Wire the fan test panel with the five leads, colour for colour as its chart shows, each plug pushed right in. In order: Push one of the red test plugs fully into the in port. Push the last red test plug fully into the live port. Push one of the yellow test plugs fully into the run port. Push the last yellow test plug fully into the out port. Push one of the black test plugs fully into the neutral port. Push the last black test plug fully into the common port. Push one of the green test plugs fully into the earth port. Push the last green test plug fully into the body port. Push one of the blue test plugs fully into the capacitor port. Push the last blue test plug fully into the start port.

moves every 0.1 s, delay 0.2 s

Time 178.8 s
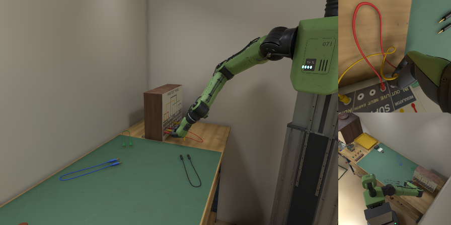C517 R511611517438531572477581446000t515537624i516556625m506544574r490540565e584528534

Rm500500497r500500497
R499499501t500507498i501493497m500500497
R497499501498500501500t501508498i501492497m500500497r500501498
R495499502t501510497i502491496
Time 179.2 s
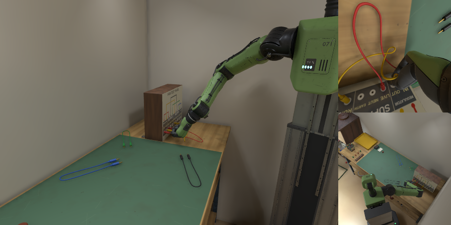C517 R512611517438531572477581446000t515538624i516555625m506544570r490541561e584528535

R493499503498500501500t500507498i501494498
R492499504498500501500t500506498i501495498
R491499504498500501500m500500501r500500501
R489499505498500501500
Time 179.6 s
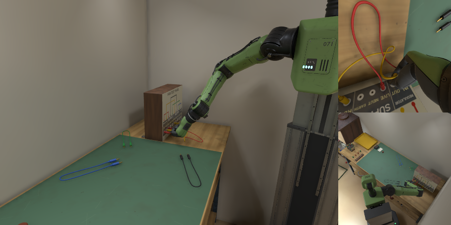C517 R511610517438533571476579443000t517538624i517555625m507544568r490541560e582526535

R488500506498500501500
R488500506
hold
Rt498508497i501490497
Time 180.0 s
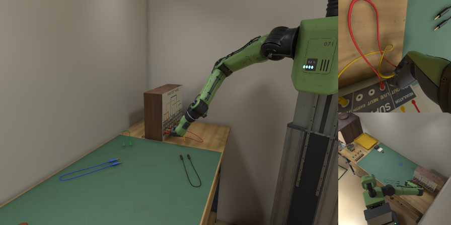C517 R509610518437534570476577441000t519537624i516558625m507544569r490541561e581524535

R498499502t499510497i501489497
hold
Rt500512496i502487495m500500499r500500499
Rt500511497i502489496
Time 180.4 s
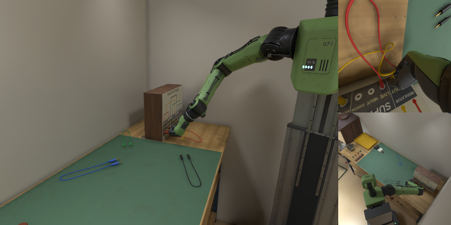C517 R508610519437534570476577441000t516537624i516558626m507544568r490541561e580523535

R498501502t500504498i501495498m500500502r500499502
R501502501501501500500t499498500i500503500r500499505
R505501499503501499500t499495500i499505500r500499505
R508501497504500498500i499505500m500500503
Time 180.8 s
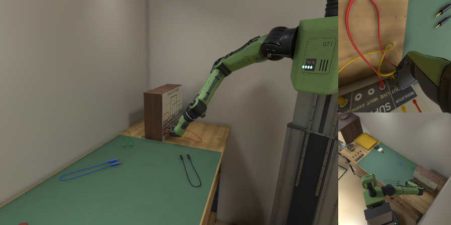C517 R508610519437534570476577441000t516536624i516557625m507544569r490541562e580523535

R510501496505500498500t499497500i499505500m499500503
R508501496504500498500t500499500m499500503r500500501
R504500497
Rm500499501
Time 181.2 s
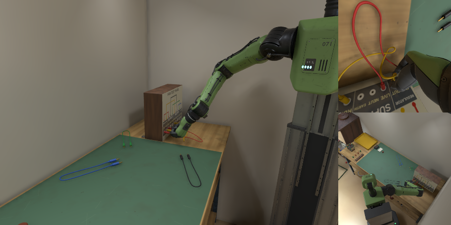C517 R512611517438531572477581446007t515531624i515563625m506544573r490540566e583528535

hold
Ri500500501
hold
Rt500504500i500497500
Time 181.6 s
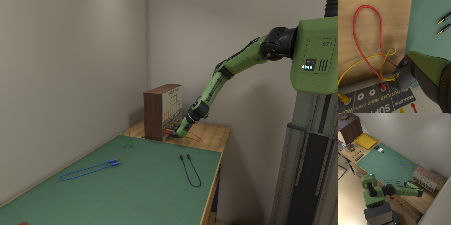C517 R512611517438531572478581446007t515531624i515563626m506543574r490540566e584528535

R499499501500500500500i501493499
R498499502t500504500i501493500
R498500501t500504500
Rt500504500i500497500
Rt500504500i500501499
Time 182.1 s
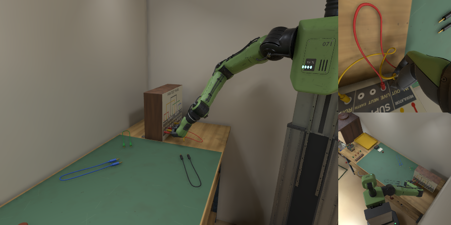C517 R511610518438531572478581446000t515535624i516557626m506543574r490540566e583527535

Rt500502499i500496499
Rt500505498i501491498m500500499r500500498
Rt500505498i501490498m500500497r500500497
Rt500506498
Rt500507498m500500497r500500497
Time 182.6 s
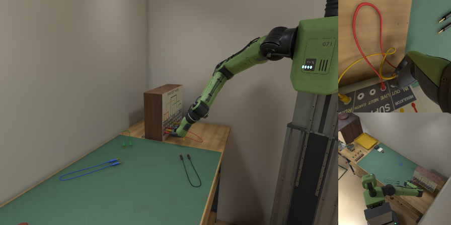C517 R511610518438531572477581446000t515537624i516555626m506543574r490540566e583528535

R498499501499500501500i501492497r500501498
R496499502498500501500
R494499503497500501500
R493499504t500507498
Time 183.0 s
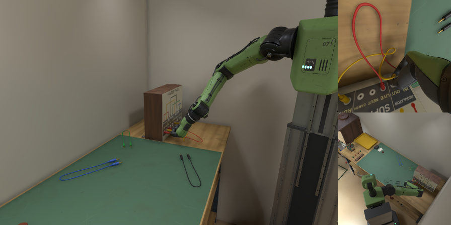C517 R511610517438531572477580445000t515537624i516554626m506543570r490541562e583527535

R492499504498500501500
R490499505
R489499506499500501500
R488499507499500501500
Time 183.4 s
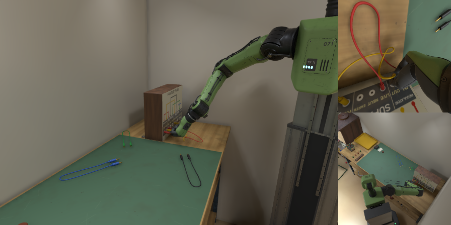C517 R511610517438533571476578442000t516537624i516554626m506543570r490541562e582525535

hold
hold
Rt498510497i502487496
hold
